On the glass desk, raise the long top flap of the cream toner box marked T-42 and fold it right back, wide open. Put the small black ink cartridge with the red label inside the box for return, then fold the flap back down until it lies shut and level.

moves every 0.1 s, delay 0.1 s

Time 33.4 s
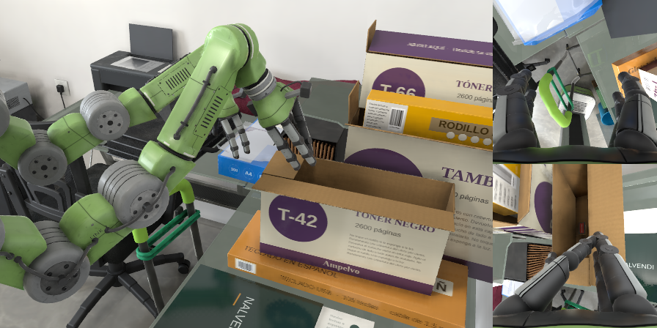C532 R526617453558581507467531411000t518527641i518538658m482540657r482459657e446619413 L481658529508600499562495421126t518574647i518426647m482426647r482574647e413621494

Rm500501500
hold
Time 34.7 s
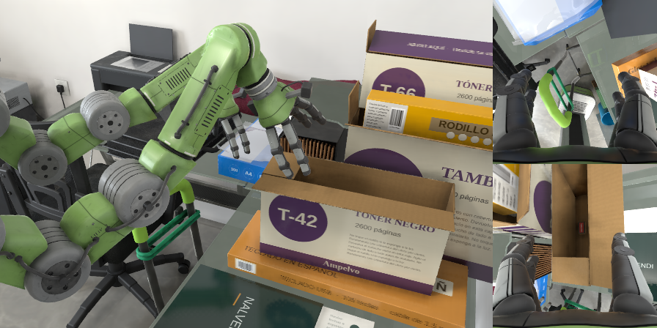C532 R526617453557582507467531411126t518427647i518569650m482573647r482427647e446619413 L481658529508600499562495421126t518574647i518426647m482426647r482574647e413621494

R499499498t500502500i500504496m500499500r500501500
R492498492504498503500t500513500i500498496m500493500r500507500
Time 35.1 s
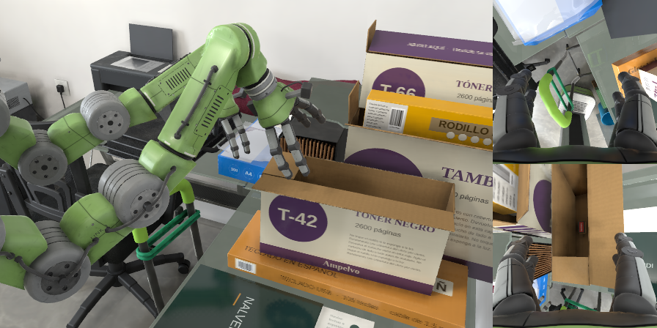C532 R524617452555583512468534412117t518434647i518567648m482568647r482432647e446620410 L481659530508600499562495421126t518574647i518426647m482426647r482574647e413621494

R473497478515494509500t500506500i500493499m500496500r500504500e496506470
R476506480514494509500t500499500i500497499m500496500r500504500e493510470
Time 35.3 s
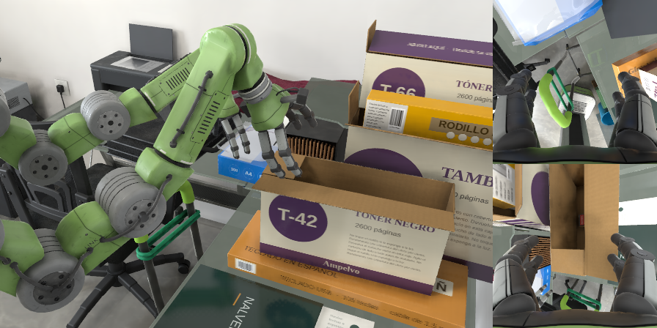C532 R518616448549584522469541414106t518439647i518562647m482561647r482439647e444622404 L481658529508600499562495421126t518574647i518426647m482426647r482574647e413621494

R480519484511495508500t500498500i500497500e489516474
R487530491507497506500t500500499i500499500
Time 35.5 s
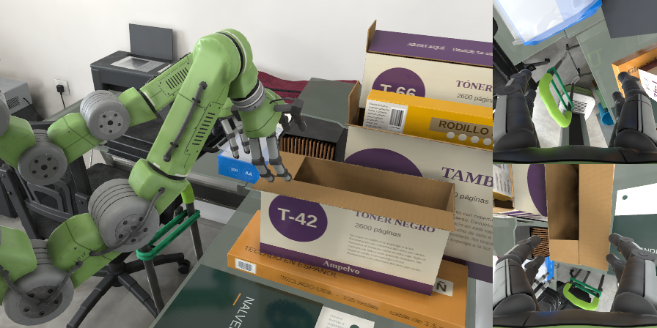C532 R513618444544584532470547417103t518439647i518559647m482560647r482440647e442625398 L481658529508600499562495421126t518574647i518426647m482426647r482574647e413621494

R493534497t500501500i500497500m500498500r500502500
R498530504t500509501i500486501m500487501r500514501
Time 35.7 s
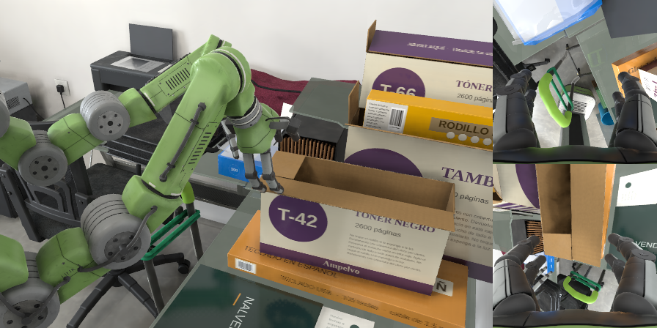C532 R511625443540584537470550419102t518440647i518558647m482558647r482442647e440631396 L481658529508600499562495421126t518574647i518426647m482426647r482574647e413621494

R502521510t500501500i500499500m500499500r500501500
R504508514t500500499i500504500m500503500r500496500
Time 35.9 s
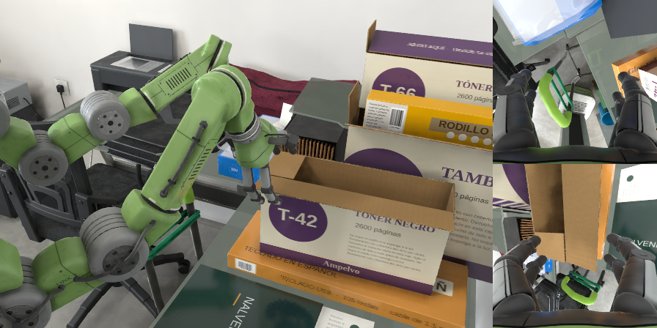C532 R511631444540584537470550419091t518444647i518551647m482552647r482449647e440635396 L481658529508600499562495421126t518574647i518426647m482426647r482574647e413621494

R504498515m500506499r500493499
R503489511
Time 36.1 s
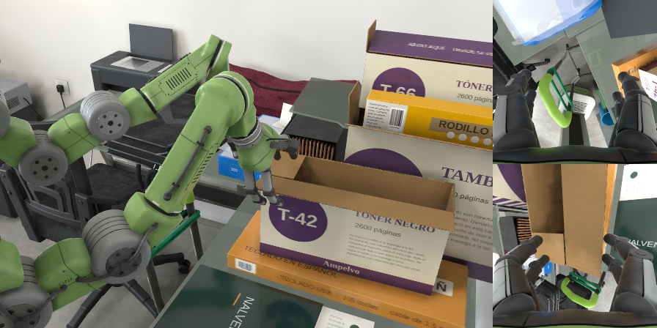C532 R512632448539584537470550419098t518442646i518556647m482556647r482444647e441634398 L481658529508600499562495421126t518574647i518426647m482426647r482574647e413621494

R502481507
R502477507
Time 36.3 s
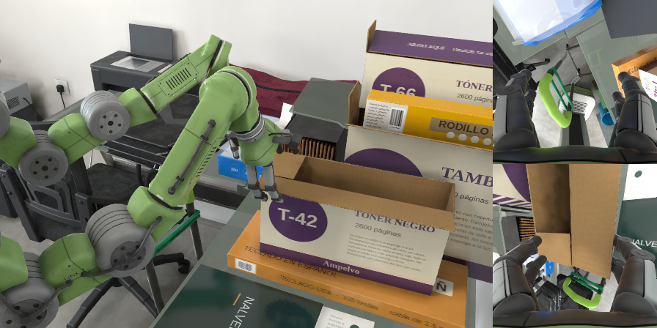C532 R513630450539584536469549419100t518442646i518558647m482558647r482442647e442631400 L481658529508600499562495421126t518574647i518426647m482426647r482574647e413621494

R503475510i500500499
R505477514
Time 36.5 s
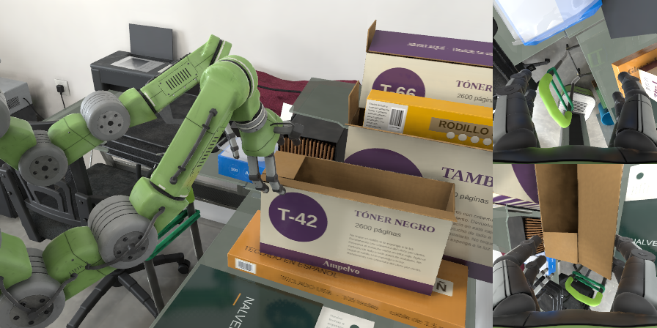C532 R514625452539584537470549419100t518442646i518558647m482558647r482442646e444626402 L481658529508600499562495421126t518574647i518426647m482426647r482574647e413621494

R506479517
R507482521
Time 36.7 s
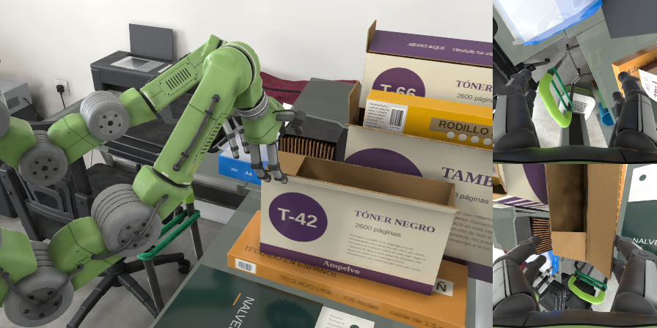C532 R515620455539585536469549419100t518442646i518558646m482558647r482442646e446622404 L481658529508600499562495421126t518574647i518426647m482426647r482574647e413621494

R507486523
R508491524
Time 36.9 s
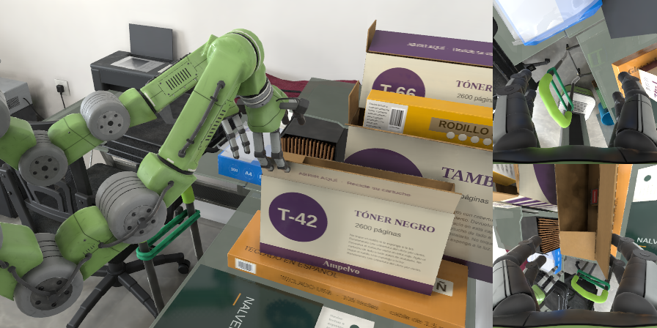C532 R517617460539585536469549418100t518442646i518558646m482558646r482442646e448618408 L481658529508600499562495421126t518574647i518426647m482426647r482574647e413621494

R508496525
R509502524
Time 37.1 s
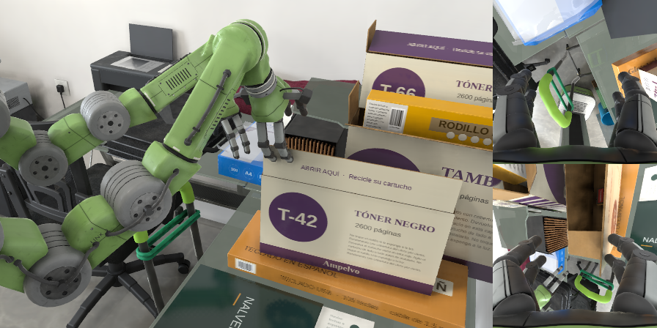C532 R519616465539585536469549418100t518442646i518558646m482558646r482442646e449615411 L481658529508600499562495421126t518574647i518426647m482426647r482574647e413621494

R508508523
R507512519
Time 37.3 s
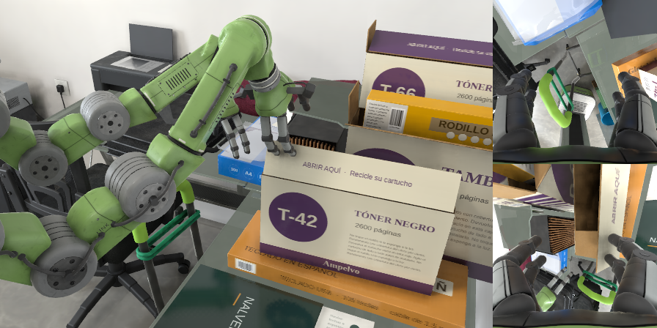C532 R521616471539585536469549418100t518442646i518558646m482558646r482442646e450615414 L481658529508600499562495421126t518574647i518426647m482426647r482574647e413621494

R505513514
R503511510
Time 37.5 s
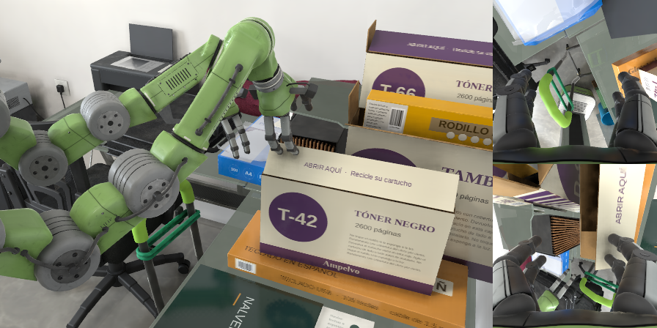C532 R522619475539585536469549418100t518442646i518558646m482558646r482442646e451616416 L481659529508600499562495421126t518574647i518426647m482426647r482574647e413621494

R502510506
R501507503
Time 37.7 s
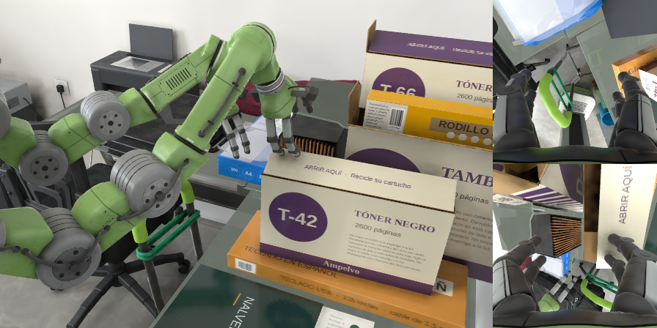C532 R523621477539585536469549419100t518442646i518558646m482558646r482442646e451617416 L481658529508600499562495421126t518574647i518426647m482426647r482574647e413621494

R500506501
R500505501
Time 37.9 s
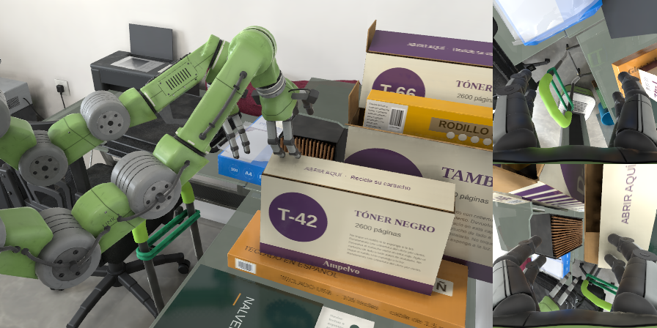C532 R524623478539584537470549419100t518442646i518558646m482558646r482442646e451618417 L481658529508600499562495421126t518574647i518426647m482426647r482574647e413621494

R500504501
R500503500
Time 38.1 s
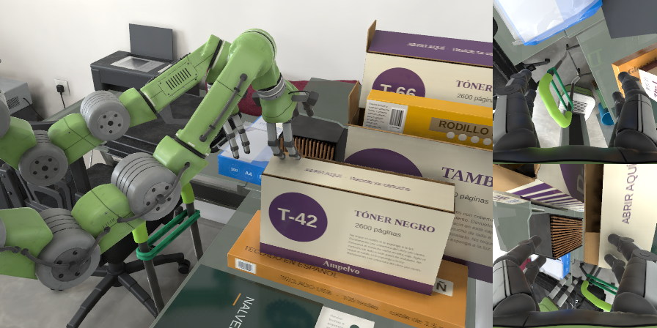C532 R524624478539584536469549419100t518442646i518558646m482558646r482442646e451618417 L481658529508600499562495421126t518574647i518426647m482426647r482574647e413621494

R499503500
R499503500
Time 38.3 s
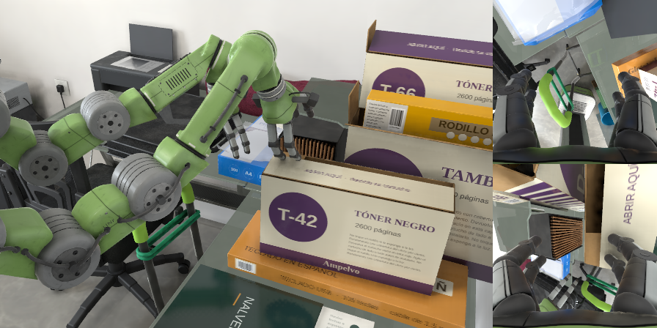C532 R524625478540584537470550419100t518442646i518558646m482558646r482442646e451619417 L481658529508600499562495421126t518574647i518426647m482426647r482574647e413621494

R499503500
hold
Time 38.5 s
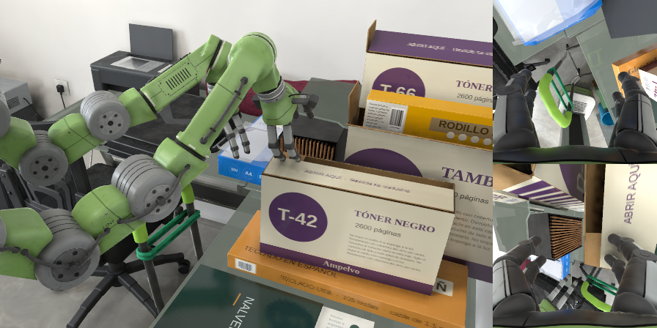C532 R524626479540584537470550419100t518442646i518558646m482558646r482442646e451619417 L481658529508600499562495421126t518574647i518426647m482426647r482574647e413621494

hold
R500501499
hold
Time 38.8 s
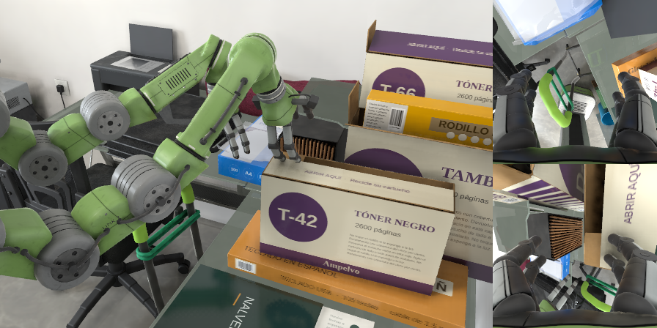C532 R524626479539584536470549419100t518442646i518558646m482557646r482442646e451619417 L481658529508600499562495421126t518574647i518426647m482426647r482574647e413621494

Rm500501500
R497492500t500494500i500506500m500508500r500494500
R492480501t500489500i500511500m500515500r500488500
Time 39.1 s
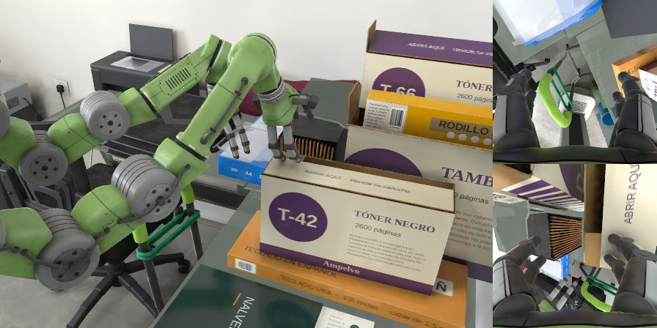C532 R524626479539584536469549419101t518442646i518558646m482558646r482442646e451618417 L481658529508600499562495421126t518574647i518426647m482426647r482574647e413621494

R482473503t500486500i500515500m500517499r500485500
R472476504m500509500
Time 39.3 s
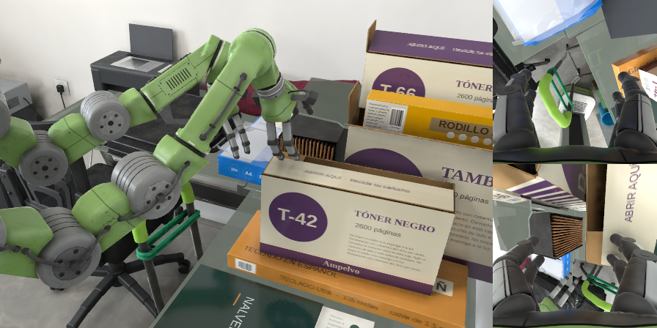C532 R522621479539584536469549419117t518433646i518567646m482569646r482433647e450615418 L482659529508600499562495421126t518574647i518426647m482426647r482574647e413621494

R463483506
R459489506m500499501
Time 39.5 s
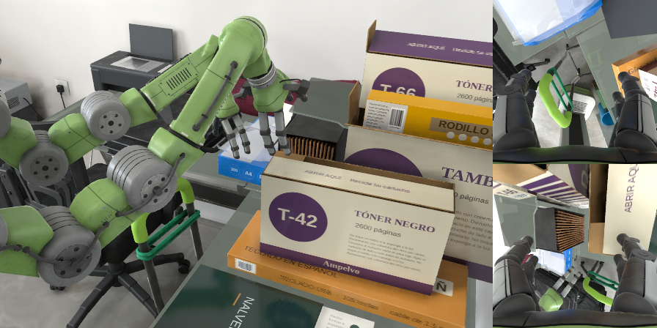C532 R516616481540584537470550419126t518427646i518574646m482575646r482426646e446615419 L481658529508600499562495421126t518574647i518426647m482426647r482574647e413621494

R458491506
R459492506
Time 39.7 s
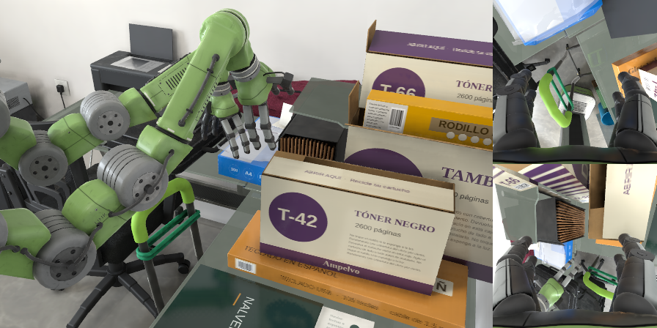C532 R507614482540584537470550419126t518426646i518575646m482575647r482426646e441616420 L481658529508600499562495421126t518574647i518426647m482426647r482574647e413621494

R467494505
R480497502
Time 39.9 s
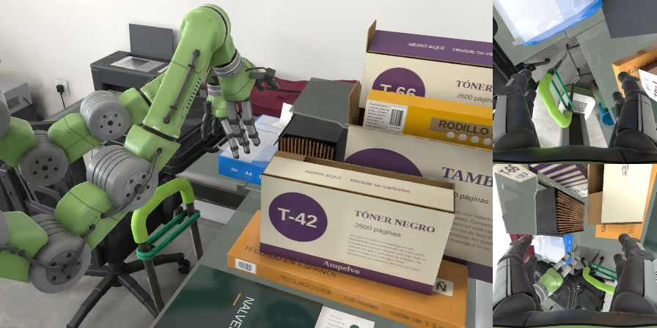C532 R499613484540584537470550419126t518426646i518575646m482574647r482426646e437616421 L481658529508600499562495421126t518574647i518426647m482426647r482574647e413621494

R491499500
hold
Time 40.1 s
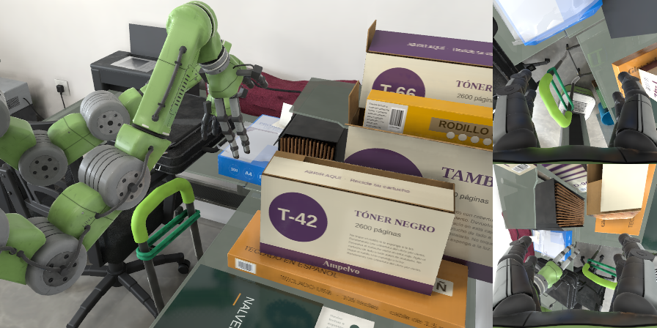C532 R495612484540584537470550419126t518426646i518575646m482574647r482426646e436616421 L481658529508600499562495421126t518574647i518426647m482426647r482574647e413621494

hold
hold
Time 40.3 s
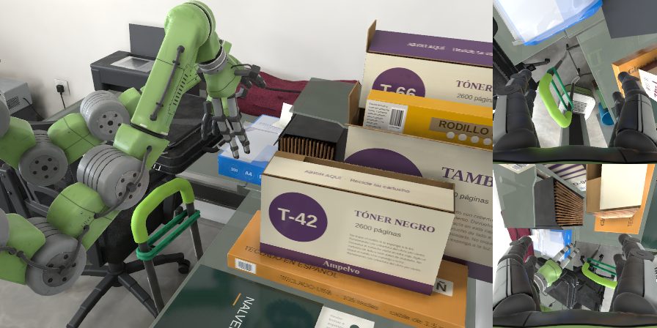C532 R495613484540584537470550419126t518426646i518575646m482574647r482426646e436616421 L481658529508600499562495421126t518574647i518426647m482426647r482574647e413621494

hold
hold
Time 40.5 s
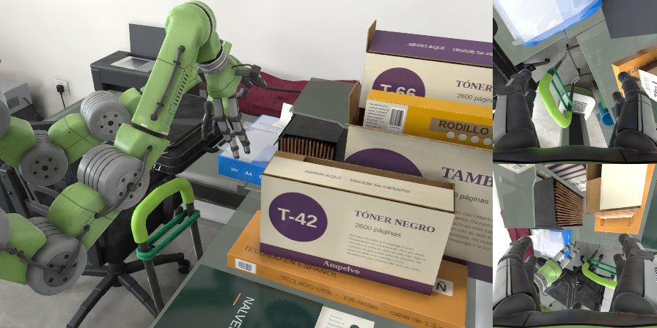C532 R495613484540584537470550419126t518426646i518575646m482574647r482426646e436616421 L481658529508600499562495421126t518574647i518426647m482426647r482574647e413621494

hold
R499499498
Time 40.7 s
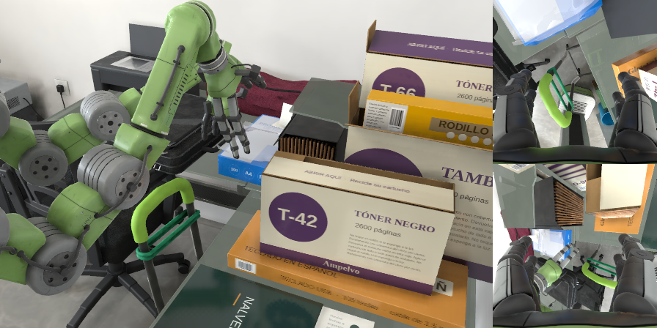C532 R495613484540584537470550419126t518426646i518575646m482574647r482426646e436616421 L481658529508600499562495421126t518574647i518426647m482426647r482574647e413621494

hold
R499499498
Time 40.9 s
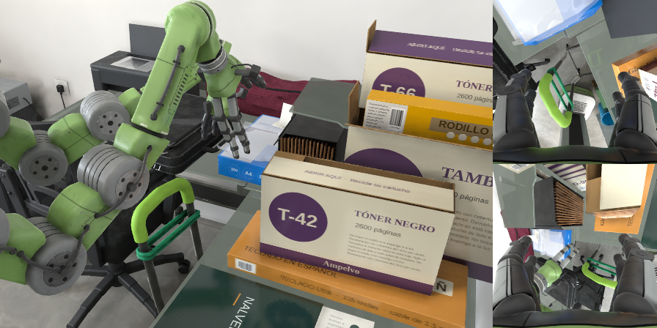C532 R495612484540584537470550419126t518426646i518575646m482574647r482426646e436616421 L481658529508600499562495421126t518574647i518426647m482426647r482574647e413621494

hold
hold
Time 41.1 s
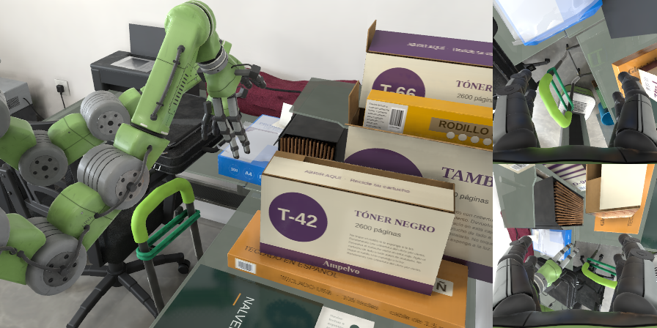C532 R495612484540584537470550419126t518426646i518575646m482574647r482426646e436616421 L481658529508600499562495421126t518574647i518426647m482426647r482574647e413621494

done
